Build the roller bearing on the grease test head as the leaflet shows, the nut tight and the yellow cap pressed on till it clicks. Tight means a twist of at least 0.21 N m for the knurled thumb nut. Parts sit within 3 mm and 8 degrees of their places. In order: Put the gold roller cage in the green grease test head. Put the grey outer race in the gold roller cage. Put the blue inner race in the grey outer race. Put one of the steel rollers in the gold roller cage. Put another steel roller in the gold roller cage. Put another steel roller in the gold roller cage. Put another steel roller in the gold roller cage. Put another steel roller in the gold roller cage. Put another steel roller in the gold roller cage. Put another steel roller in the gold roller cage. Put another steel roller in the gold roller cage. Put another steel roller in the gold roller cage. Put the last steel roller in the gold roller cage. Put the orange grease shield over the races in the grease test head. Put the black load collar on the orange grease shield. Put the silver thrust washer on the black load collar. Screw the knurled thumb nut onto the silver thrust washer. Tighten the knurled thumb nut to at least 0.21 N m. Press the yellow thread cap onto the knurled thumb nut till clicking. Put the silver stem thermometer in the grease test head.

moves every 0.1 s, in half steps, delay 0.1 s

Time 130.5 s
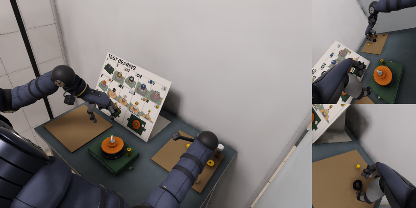C538 R551672388500600500527500596047t515515625i524577625m506577625r490540566l479539559e498634303 L453638403501600500404501473043t515482624i524424625m507425625r490460563l478460557e361630412

R498498500t501511499i500496499m500496499r500500499l500500499 L406484578
Rt500501500i500502500m500502500r500500501l500500501 L406486576500496500500r500500501
L404488575500494500500
L404488575l501501501
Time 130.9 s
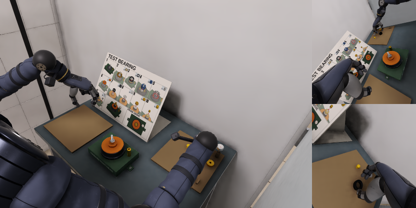C538 R550672389500600500527500596036t516522624i524573625m506573625r490540565l478539559e498634303 L432634420501600500405501470043t515482624i524424625m507425625r490460566l478460558e340626416

L406490576500496502500
L416500569
L430512558500496500500
L459528533
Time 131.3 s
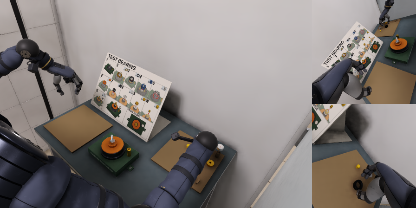C538 R550672389500600500527500596041t515519624i524575625m506575625r490540566l478539560e498634303 L411633436500600500406500467043t515482624i524424625m507425625r490460566l479461559e318620416

L488538510
L500526500
hold
hold
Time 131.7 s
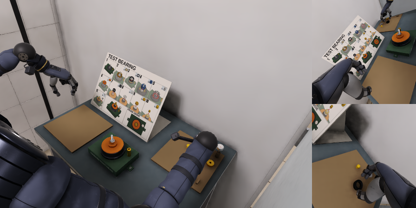C538 R550672389500600500527500596041t515519624i524575625m506575625r490540566l478539560e498634303 L406639441500600500406500466043t515482624i524424625m507425625r490460566l479461559e312619412

hold
R500512500
R500524500
R500530498
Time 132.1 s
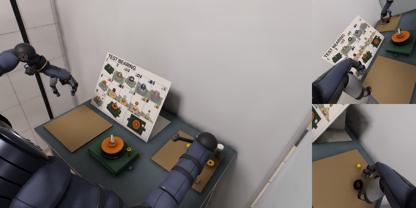C538 R550674389500600500527500596041t515519624i524575625m506575625r490540566l478539560e498634303 L406639440500600500406500466043t515482624i524424625m507425625r490460566l479461559e312619412

R500526498
R500514500
R500504500
hold
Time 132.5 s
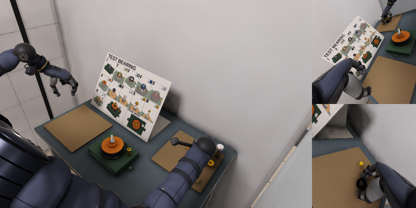C538 R550678388500600500527500596041t515519624i524575625m506575625r490540566l478539560e497635303 L406639440500600500406500466043t515482624i524424625m507425625r490460566l479461559e312619412

hold
Rt500504500i500496500m500496500
R500500500
Rt500504500i500496500m500496500
Rt499503500i500496500m500496500
Rt499503500i500496500m500496500
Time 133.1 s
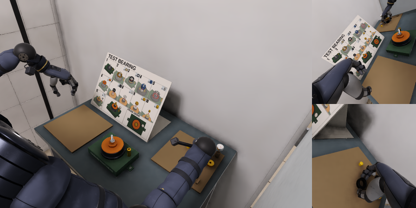C538 R550678388500600500527500596033t516523624i524571625m506571625r490540566l478539560e497635303 L406639440500600500406500466043t515482624i524424625m507425625r490460566l479461559e312619412

Rt500503500i500496500m500496500
Rt500499500i500501500m500496500
Rm500496500
Rt500503500i500499500m500499500
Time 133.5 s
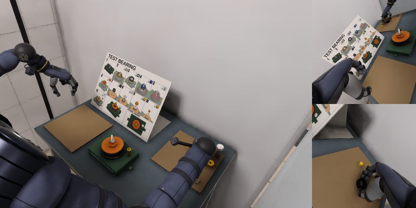C538 R550678388500600500527500596030t515523624i524569625m506567625r490540566l478539560e497635303 L406639440500600500406500466043t515482624i524424625m507425625r490460566l479461559e312619412

Rt500508499i500496500m500498499r500500498l501500498
R500498500m500499499r500500497
R500496500t500506499m500498499l501500497
R500486500t501506499i499496499m500497499r500500497l501500497
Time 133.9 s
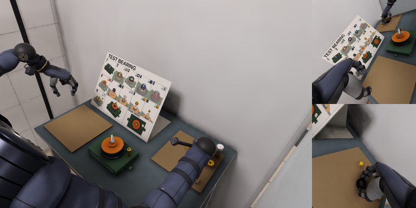C538 R550678388500600500527500596028t515524624i524568626m506567625r490540564l479539558e497635303 L406639440500600500406500466043t515482624i524424625m507425625r490460566l479461559e312619412

R498468500t501507499m500496499r500500497
R486446499t501508499i499495499l500500498
R465428502t501509498m500495499r500500497l500500498e500502492
R436430504l500500498
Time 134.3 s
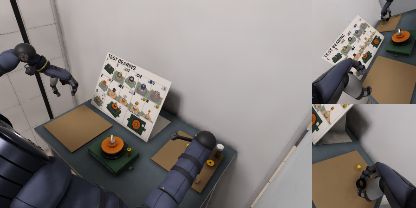C538 R548669388501600500527500596027t515524625i524568625m506566625r490540561l479539555e498634302 L406639440500600500406500466043t515482624i524424625m507425625r490460566l479461559e312619412

R403444506t501510498i499494499r500501497l500501498
R385456507t501511497m499495498l500501498 L500500500
R380462508t501512497m499494498r500501498
R378464507r500501498l500501498
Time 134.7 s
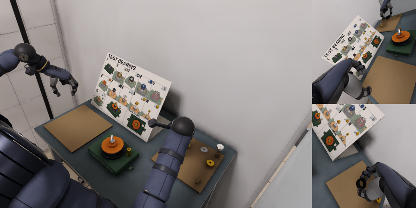C538 R527657390501600500527499596027t515525624i523568626m506566625r490541558l478540553e493638299 L406639440500600500406500466043t515482624i524424625m507425625r490460566l479461559e312619412

R378464507i500493498
R378464507m500495498r500501499l500501499e463522522
R378464507
R378464509r499502499
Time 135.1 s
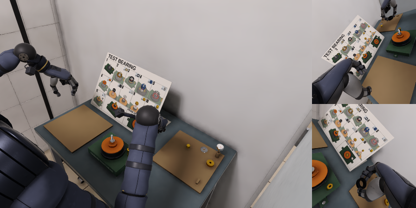C538 R500649391501600501527499596026t515525624i524567626m506566625r490542556l478541551e486643300 L406639440500600500406500466043t515482624i524424625m507425625r490460566l479461559e312620412

R380464510
R382470508
R387484507
R414514504
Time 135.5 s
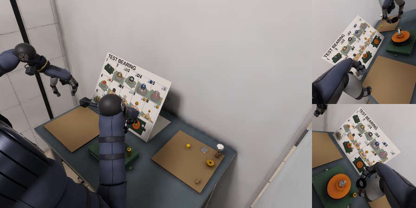C538 R473642393501600501527499596026t515525624i524567625m506566625r490543556l478542551e478646309 L406639440500600500406500466043t515482624i524424625m507425625r490460566l479461559e312620412

R457554502
R488568500
R500556498
R502534500
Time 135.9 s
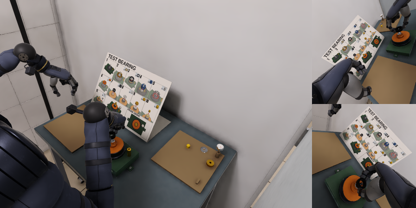C538 R464653393500600500527500596026t515525624i524567625m506566625r490543556l478542551e471649306 L406639440500600500406500466043t515482624i524424625m507425625r490460566l479461559e312620412

R500514500
hold
R500500500
hold
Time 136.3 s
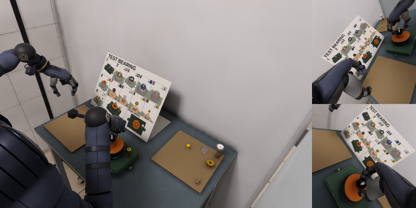C538 R464656393500600500527500596026t515525624i524567625m506566625r490543556l478542551e470650303 L406639441500600500406500466043t515482624i524424625m507425625r490460566l479461559e312620412

hold
hold
hold
R502504498
R504510499
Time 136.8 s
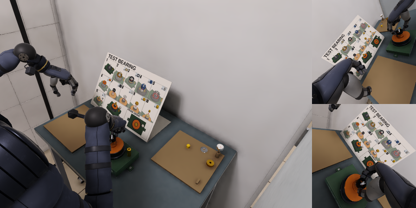C538 R465656393500600500527500596026t515525624i524567625m506566625r490543556l478542551e470650303 L406639441500600500406500466043t515482624i524424625m507425625r490460566l479461559e312620412

R502514498
R500514500
R500512500
R500510500
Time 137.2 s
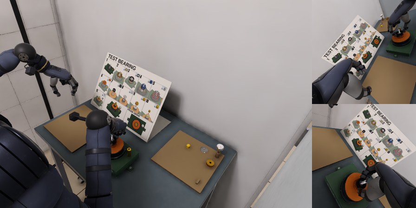C538 R465659393500600500527500596026t515525624i524567625m506565625r490543556l478542551e470650301 L406639440500600500406500466043t515482624i524424625m507425625r490460566l479461559e312620412

R500506500
hold
hold
Rt500506499i499497499m500498499
R500498500t501500500i500499500m500499500
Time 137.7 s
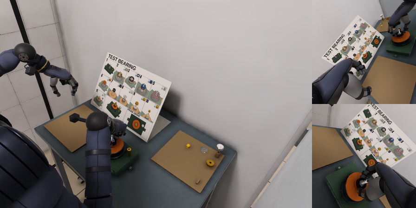C538 R465660393500600500527500596026t515525624i524567625m506565625r490543556l478542551e470650300 L406639440500600500406500466043t515482624i524424625m507425625r490460566l479461559e312620412

R500496500t500498500i500502500m500502500
R500492500t500497500i500503500m500503500
R502478500t500497500i500504500m500504500
R510464500500502500500t500495500i500507500m500508500r500499502l500499501
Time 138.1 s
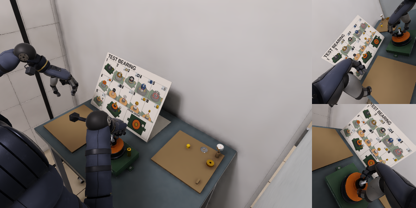C538 R465659393500600500527500596032t515522624i524570625m506568625r490543556l478542551e470650300 L406639440500600500406500466043t515482624i524424625m507425625r490460566l479461559e312620412

R544464504500518500500t500497500i500505500r501496503l501497503
R582476509500534500500r500499505l501498505
R608488510500546500500r500499504l501499503
R620494511500552500500r500500507l500500502
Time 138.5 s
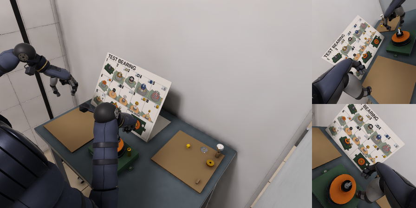C538 R478652395500600500543500590041t515519624i524575626m506575625r490541560l478539555e472649305 L406639440500600500406500466043t515482624i524424625m507425625r490460566l479461559e312620412

R624496511500552500500r500499505l500500502
R624494513500554500500r500500504
R624496513500554498500r500500502
R624496511498554498500l501500502
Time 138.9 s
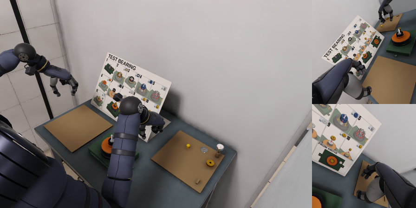C538 R505651397499600500576501565042t515518624i524575626m506575625r490540565l478539557e476646313 L406639440500600500406500466043t515482624i524424625m507425625r490460566l479461559e312620412

R624496511498554498500
R624496513500554498500
R624496513500554498500l500500501
R624496511500554498500l500500501
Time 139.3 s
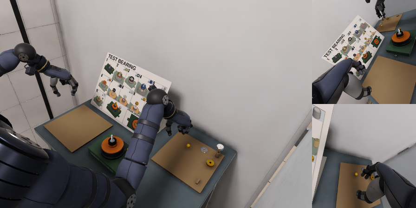C538 R533651400499600500596501529042t515518624i524575625m506575625r490540566l479539558e482640324 L406639440500600500406500466043t515482624i524424625m507425625r490460566l479461559e312620412

R624496511500552498500
R620498513501550496500
R596516510501540496500
R566538506500528498500
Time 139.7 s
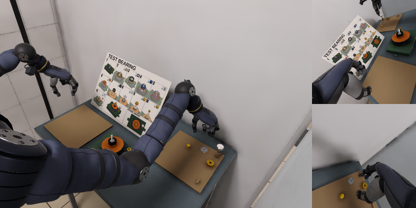C538 R559651403499600500600501491042t515519624i524575625m506575625r490540566l479539559e490626339 L406639440500600500406500466043t515482624i524424625m507425625r490460566l479461559e312620412

R534544502500514498500
R512538500
R502522498
R500506500
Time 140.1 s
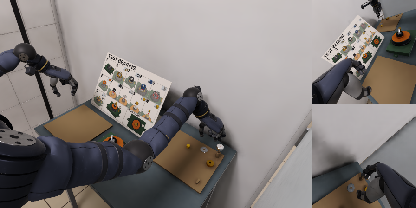C538 R566659403499600500598501482042t515519624i524575625m506575625r490540566l479539559e493620343 L406639440500600500406500466043t515482624i524424625m507425625r490460566l479461559e312620412

hold
hold
Rt500499500i499502500
Rt500493501i498509501m500491497
Rt500482501i496518501m499477480
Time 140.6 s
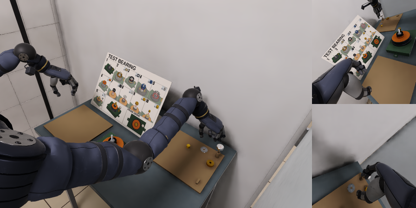C538 R566660404500600500598500482042t515518624i524576626m506575625r490540566l479539559e493621343 L406639440500600500406500466043t515482624i524424625m507425625r490460566l479461559e312620412

Rt500477500i495524499m500470461
Rt500476498i494521498m501478455
Ri495513497m501492470
hold
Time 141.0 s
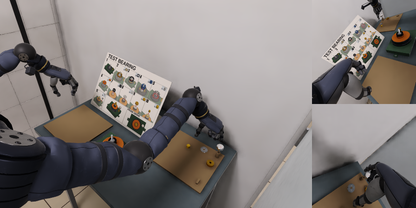C538 R566660404500600500598500482065t515492624i518602625m506544582r490540566l479539559e493621343 L406639440500600500406500466043t515482624i524424625m507425625r490460566l479461559e312620412

Rm500500496
hold
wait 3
R500516500t500512502i499486502
R500530500t500516500i499482497
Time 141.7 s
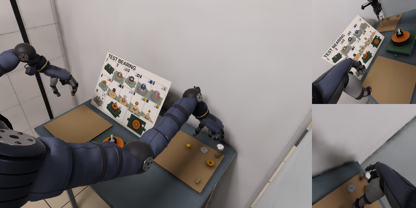C538 R566660404500600500598500482071t515488623i516605624m506544575r490540566l479539559e493621343 L406639440500600500406500466043t515482624i524424625m507425625r490460566l479461559e312620412

R498538500i500484496
R500542500t500510494i500488486
R500544500t500510488i501489485
R500540500t501511484i501493490
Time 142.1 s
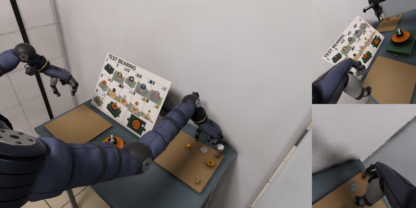C538 R566668403500600500598500482044t515505623i515585619m506544575r490540566l479539559e492621343 L406639440500600500406500466043t515482624i524424625m507425625r490460566l479461559e312620412

R498540500t500506490i501497495
R500540500t500505493i500499499
R500534500t499502501i500497499m500500499r500500499
R500524500t500502498i500499500r500500499
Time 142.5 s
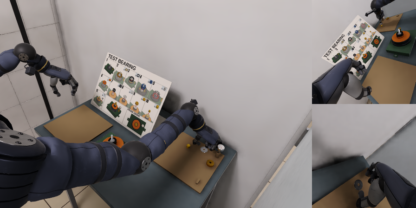C538 R565677403500600500598500482030t516515609i516577608m506544575r490540566l479539559e491621344 L406639440500600500406500466043t515482624i524424625m507425625r490460566l479461559e312620412

R500520500t500503499i500496499
R500516500t501501498i500501500r500500501
R500514500m500500501r500500501
R500512500
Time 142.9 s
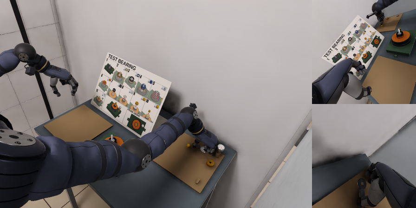C538 R565682404500600500598500482025t516518607i516574607m506544574r490540566l479539559e491620345 L406639440500600500406500466043t515482624i524424625m507425625r490460566l479461559e312620412

R500506500i500501500
hold
R500504498t499499500
hold
Rt500504500i500496501
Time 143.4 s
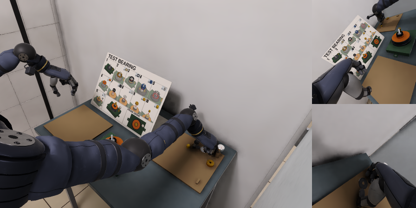C538 R565683404500600500598500482027t516518607i516576607m506544575r490540566l479539559e491620345 L406639440500600500406500466043t515482624i524424625m507425625r490460566l479461559e312620412

Rt501505500
Ri501495500
R498506500i501495500
Ri501495500
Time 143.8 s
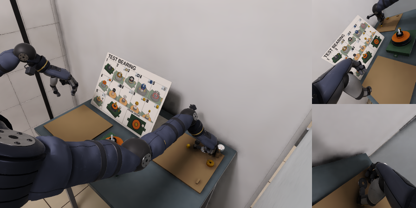C538 R566683403500600500598500482021t517522607i517573607m506544575r490540566l479539559e491620345 L406639440500600500406500466043t515482624i524424625m507425625r490460566l479461559e312620412

Rt500501500i500495501
Rt499496500i500495500
Ri500495500
Ri501495500
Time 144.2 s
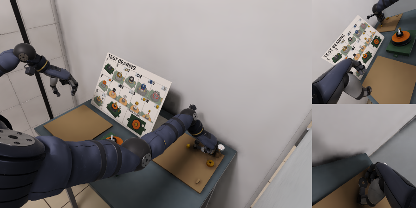C538 R566683403500600500598500482020t517521607i517569608m506544575r490540566l479539559e491620345 L406639440500600500406500466043t515482624i524424625m507425625r490460566l479461559e312620412

Ri501495500
R498506500
Ri500496500
Ri500496500
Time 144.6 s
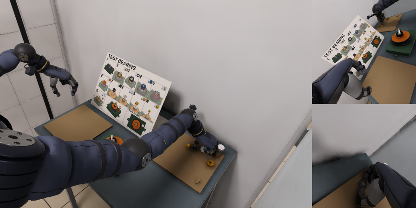C538 R566683404500600501598500482019t516520606i518564607m506544575r490540566l479539559e491620345 L406639440500600500406500466043t515482624i524424625m507425625r490460566l479461559e312620412

Ri500498500
R496508499t500502500m500500499r500500499
Rt501505499i501497499m500500497r500500497l500500497
Rl501500497
Rm500500497r500500497
R500508500m500500497r500500497l501501498
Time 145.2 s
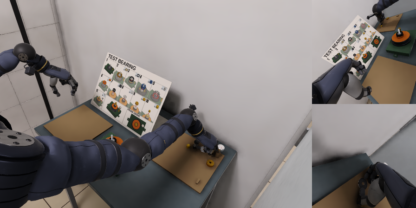C538 R565683404500600501598500482018t516521607i518565608m506544572r490540564l479539557e491620345 L406639440500600500406500466043t515482624i524424625m507425625r490460566l479461559e312620412

hold
Rt500502499m500500497r500500497l500500498
Rm500500497r500500497l500500498
hold
R500506500m500500497r500501498l500501498
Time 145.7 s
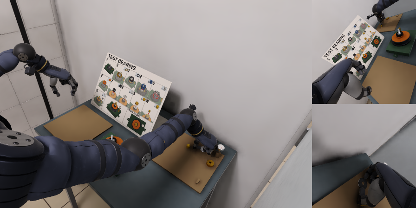C538 R565683404500600501598500482018t516521607i518565608m506544567r490540560l479540554e491620345 L406639440500600500406500466043t515482624i524424625m507425625r490460566l479461559e312620412

hold
hold
R500508500m500501499r499501499l500501499
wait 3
R500502500
R500496498
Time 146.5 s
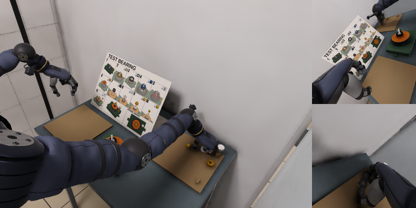C538 R565683404500600501598500482018t516521607i518565608m506545565r490542558l478541552e491620345 L406639440500600500406500466043t515482624i524424625m507425625r490460566l479461559e312620412

R500488498
R500480500
R498468500
R494454499
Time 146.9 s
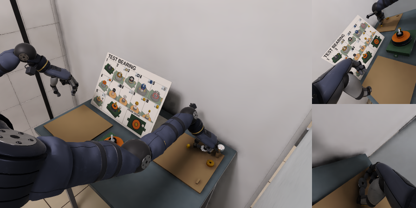C538 R566681404500600500598500482018t517522607i518565608m506545565r490542558l478541552e491621344 L406639441500600500406500466043t515482624i524424625m507425625r490460566l479461559e312620412

R474438497498496500500
R450428495498488500500
R418440491500478500500e478556447
R390456489500470500500e476558434
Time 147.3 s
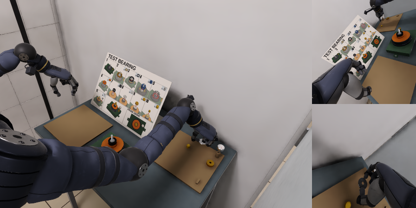C538 R560668403500600500599500486018t517522607i518565608m506545565r490542558l478541552e488627340 L406639441500600500406500466043t515482624i524424625m507425625r490460566l479461559e312620412

R376470489500466502500e469554439
R376472489500466502500
R376472489498464502500
R376472489498464502500
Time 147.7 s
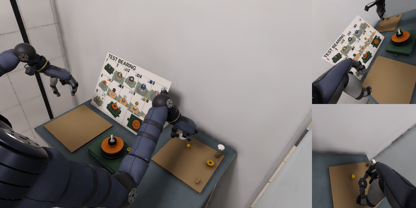C538 R534659400501600501599499510018t517522607i518565608m506545565r490542558l478541552e482639326 L406639440500600500406500466043t515482624i524424625m507425625r490460566l479461559e312619412

R376472489499466504500
R376470489499466504500e483516474
R378470489498464502500e501508474
R378472487498464502500t499502499i501494497r500501500e495506483
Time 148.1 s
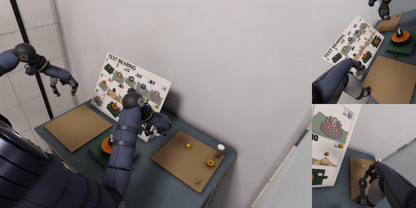C538 R507653398500600500593500536018t517522607i518565608m506545565r490542558l478541552e475645319 L406639440500600500406500466043t515482624i524424625m507425625r490460566l479461559e312619412

R376472489500466502500e480510496
R378472489500466502500
R388474491498468502500
R406480492498472502500
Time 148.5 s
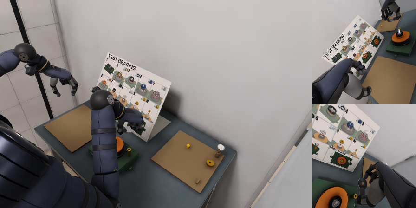C538 R480646395501600500580499559018t517522607i518565608m506545565r490542558l478541552e472647317 L406639440500600500406500466043t515482624i524424625m507425625r490460566l479461559e312620412

R440498495500482502500
R472516497
R492516500500498502500
hold
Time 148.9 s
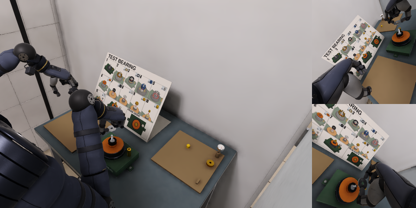C538 R466645393500600500572500570018t516522607i518565608m506545565r490542558l478541552e468648317 L406639441500600500406500466043t515482624i524424625m507425625r490460566l479461559e312620412

hold
R500500500
hold
hold
R500514498
